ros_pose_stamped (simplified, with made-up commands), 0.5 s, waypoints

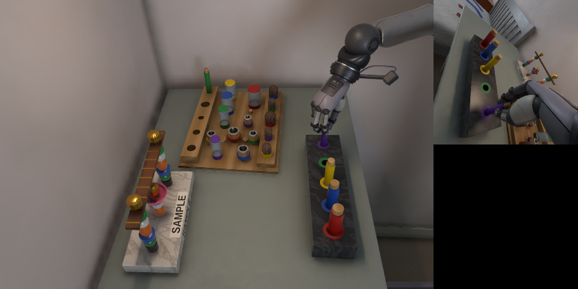R 334 -239 100, 2 1 -100, 76 65 2, 7, tips 12 30 104, 20 49 105, 4 50 105, -8 36 47. Base. Camera 498 424 687, 10 -72 -68, -99 -5 -10
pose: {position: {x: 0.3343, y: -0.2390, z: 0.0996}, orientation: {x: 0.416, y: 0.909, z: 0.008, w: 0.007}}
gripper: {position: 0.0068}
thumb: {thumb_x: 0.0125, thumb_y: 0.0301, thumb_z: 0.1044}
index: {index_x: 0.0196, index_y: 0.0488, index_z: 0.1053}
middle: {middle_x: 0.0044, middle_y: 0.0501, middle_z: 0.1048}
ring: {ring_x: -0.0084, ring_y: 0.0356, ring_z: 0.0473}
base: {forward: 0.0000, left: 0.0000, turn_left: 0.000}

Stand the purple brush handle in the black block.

pose: {position: {x: 0.3343, y: -0.2390, z: 0.0989}, orientation: {x: 0.416, y: 0.909, z: 0.008, w: 0.006}}
gripper: {position: 0.0226}
thumb: {thumb_x: 0.0122, thumb_y: 0.0207, thumb_z: 0.1046}
index: {index_x: 0.0197, index_y: 0.0570, index_z: 0.1053}
middle: {middle_x: 0.0044, middle_y: 0.0584, middle_z: 0.1050}
ring: {ring_x: -0.0084, ring_y: 0.0346, ring_z: 0.0513}
